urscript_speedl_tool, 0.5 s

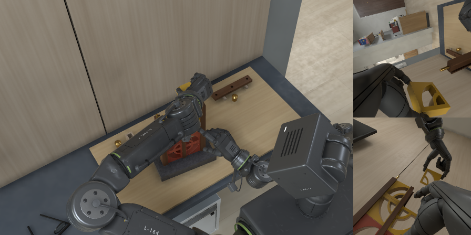R 20 1105 735, -77 31 56, -25 -95 18, 61, tips 12 -11 103, 13 89 104, 5 36 62, -8 34 55, -18 33 50. L -6 919 787, -39 46 79, -90 0 -44, 39, tips 13 -3 104, 12 -72 106, 6 -37 58, -8 -35 51, -18 -34 46. Base. Camera 1304, -4 80 59, 100 5 0

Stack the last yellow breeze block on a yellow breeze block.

speedl(in_tool([0.000, 0.000, 0.000, 0.00, 0.00, 0.00]), a=5) # right
rq_move(63) # right
set_thumb([0.000, 0.000, 0.000]) # right
set_index([0.000, 0.000, 0.000]) # right
set_middle([0.000, 0.000, 0.000]) # right
set_ring([0.000, 0.000, 0.000]) # right
set_little([0.000, 0.000, 0.000]) # right
speedl(in_tool([0.001, 0.003, 0.002, 0.02, -0.04, 0.02]), a=5) # left
rq_move(180) # left
set_thumb([0.000, 0.000, 0.000]) # left
set_index([0.000, 0.000, 0.000]) # left
set_middle([0.000, 0.000, 0.000]) # left
set_ring([0.000, 0.000, 0.000]) # left
set_little([0.000, 0.000, 0.000]) # left
set_base([0.000, 0.000, 0.000])
